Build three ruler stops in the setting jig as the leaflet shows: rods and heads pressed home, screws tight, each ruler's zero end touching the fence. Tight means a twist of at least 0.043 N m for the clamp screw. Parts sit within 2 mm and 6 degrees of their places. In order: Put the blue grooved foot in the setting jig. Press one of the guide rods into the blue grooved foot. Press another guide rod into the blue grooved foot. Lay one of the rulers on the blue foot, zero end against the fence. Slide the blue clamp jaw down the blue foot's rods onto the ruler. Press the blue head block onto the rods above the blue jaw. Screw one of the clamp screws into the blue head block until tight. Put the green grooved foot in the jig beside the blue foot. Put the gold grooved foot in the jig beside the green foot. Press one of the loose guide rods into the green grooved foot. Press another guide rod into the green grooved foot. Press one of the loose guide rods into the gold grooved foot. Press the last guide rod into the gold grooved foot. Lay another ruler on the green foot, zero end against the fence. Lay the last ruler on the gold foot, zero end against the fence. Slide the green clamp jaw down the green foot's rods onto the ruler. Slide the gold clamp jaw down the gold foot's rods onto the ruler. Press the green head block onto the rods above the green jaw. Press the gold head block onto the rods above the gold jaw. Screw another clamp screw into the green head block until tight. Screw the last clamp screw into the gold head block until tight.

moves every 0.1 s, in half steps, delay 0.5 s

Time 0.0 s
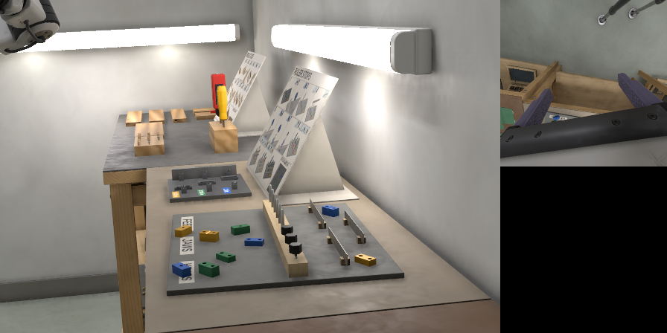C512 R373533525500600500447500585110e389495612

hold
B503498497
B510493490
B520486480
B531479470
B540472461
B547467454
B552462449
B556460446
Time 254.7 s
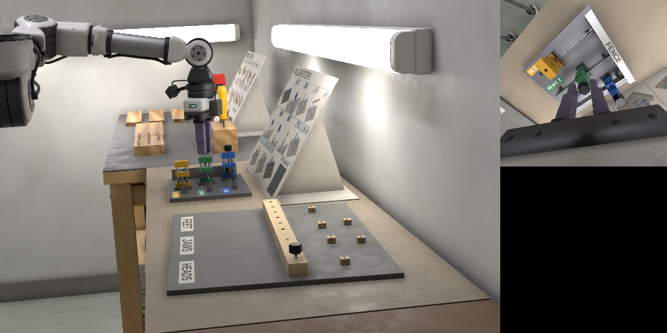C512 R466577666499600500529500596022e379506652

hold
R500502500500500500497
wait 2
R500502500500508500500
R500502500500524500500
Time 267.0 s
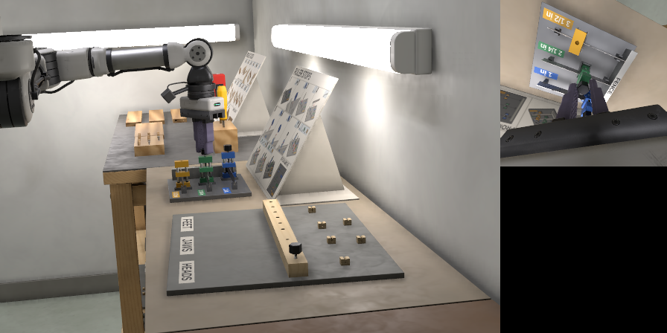C512 R466578666499600500432500573022e377523655

R500500500500386500500
R500500500500382500500
R500500500500382500500
R500500500500382500500
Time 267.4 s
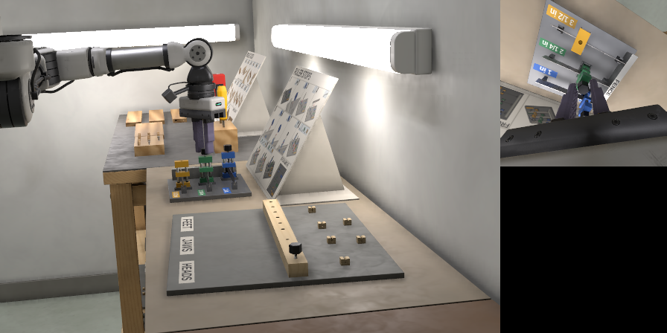C512 R466577666500600500424500565022e377522655

R500500500500382500500
R500500500500382500500
R500500500500382500500
R500500500500382500500
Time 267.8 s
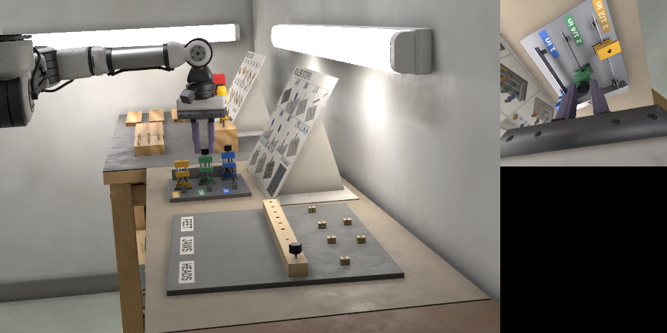C512 R466578666499600500400499497022e377522655

R500498500500382500500e498494499
R500500500501382498500
R500500500501382498500
R500500500500382500500
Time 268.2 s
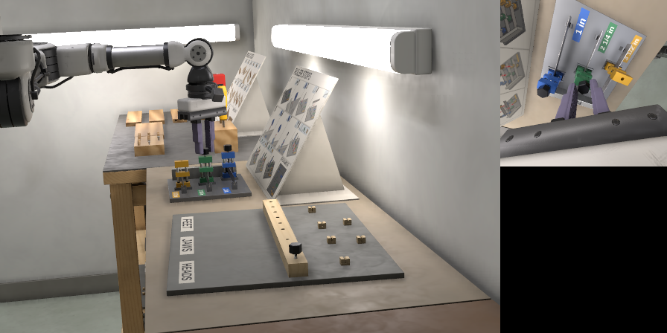C512 R466578666499600500434499424022e377520655

R500500500500380500500
R500500500500380500500
R501500498500382500500
R500500500500382500500e501488498
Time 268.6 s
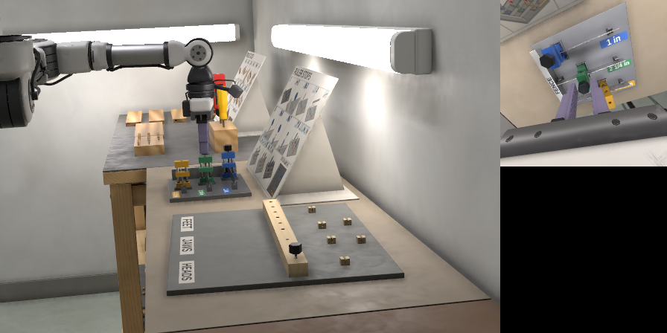C512 R466577666499600500511500401022e377518654

R500500500500382500500
R500500500500382500500
R500500500500382500500
R500500500500382500500
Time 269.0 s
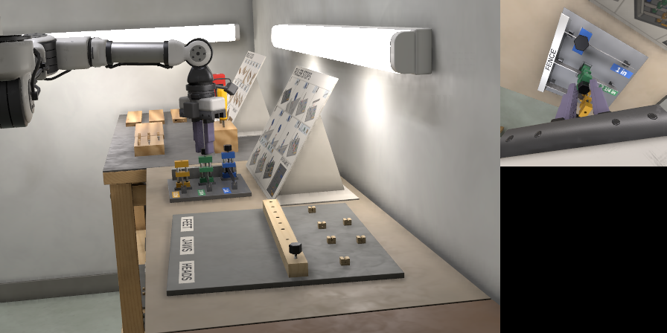C512 R466578666499600500581501441022e377515654

R500500500500382500500e502486497
R501500498500386500500
R500500500500412500500
R500500500500442500500
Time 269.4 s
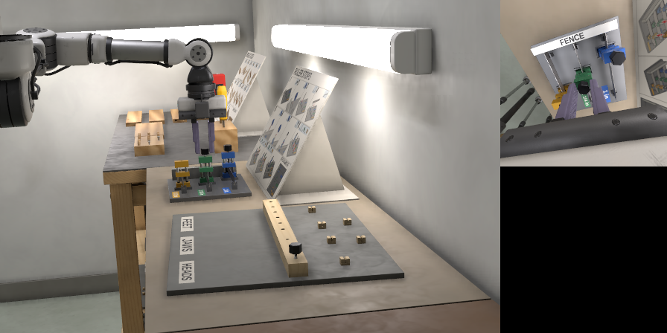C512 R466578666499600500598501519022e378512653

R500500500500470500500
hold
hold
R500500500500502500497
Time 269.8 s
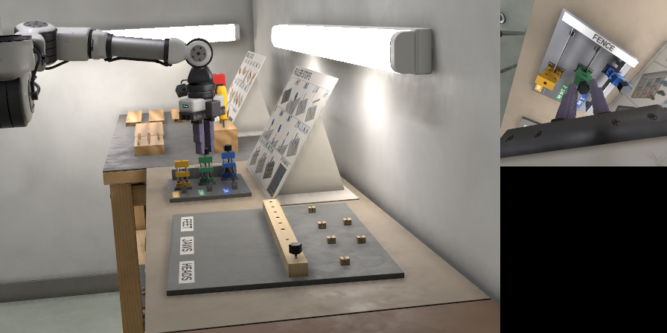C512 R466578666499600500554500584022e378508653

hold
R500500500500500500500
hold
R500500500500500500497
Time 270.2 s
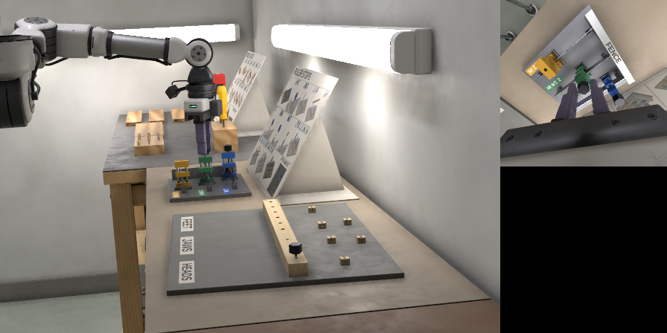C512 R466577666499600500529500596022e378507652

hold
R500500500500502500500
R500500500500516500500
R500500500500536500500
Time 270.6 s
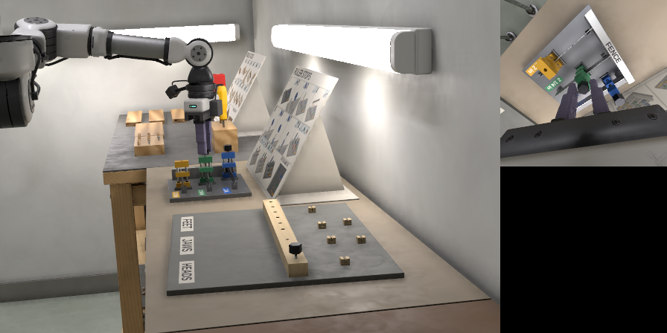C512 R466577666499600500529500596019e378507652

R500500500500570500500
R500500500500600500500
R500500500500614500500
R500500500500618500500
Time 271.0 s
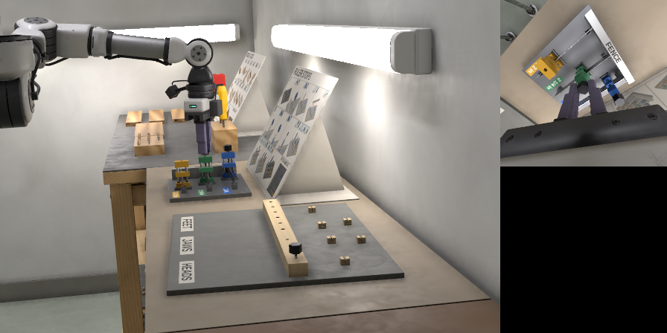C512 R466577666499600500530500596017e378507652

R500500500500618500500e496524505
R500500500500618500500
R500500500500618500500
R500500500500618500500
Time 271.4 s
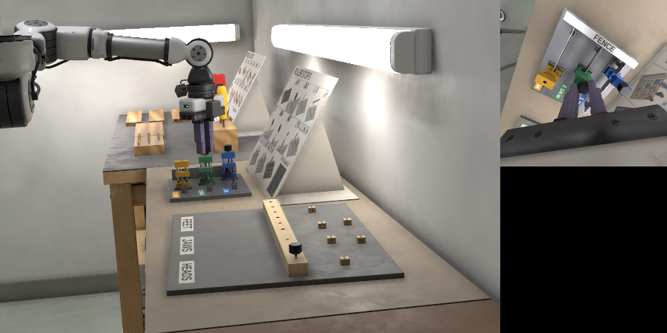C512 R466578666499600500567500574017e378509653

R500500500500618500500
R500500500500618500500
R500500500500618500500
R500500500500618500500
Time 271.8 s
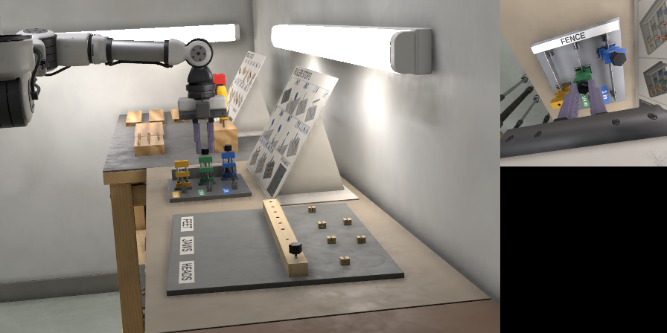C512 R466578666499600500600501501017e378513654

R500500500500620500500
R500500500500620500500
R500500500500618500500
R500500500500618500500
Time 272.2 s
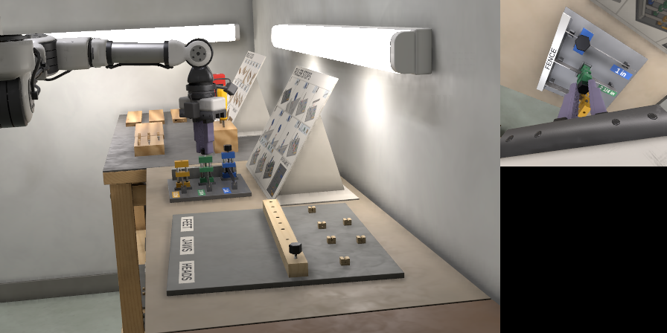C512 R466578666499600500569501428017e377516654

R500500500500618500500e499516502
R500500500500618500500
R500500500500618500500
R500500500500618500500
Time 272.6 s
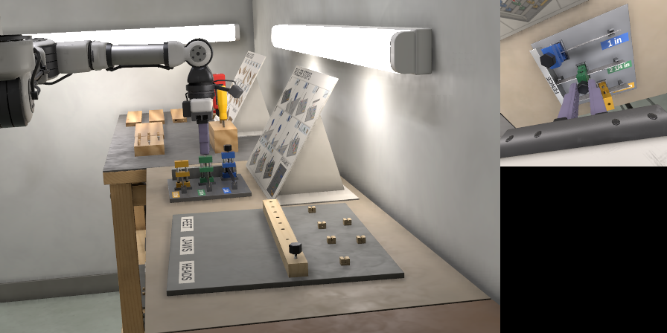C512 R466578666499600500493500400017e377518654

R500498500500618500500
R500498500500618500500
R500500500502618501500
R500500500502614501500
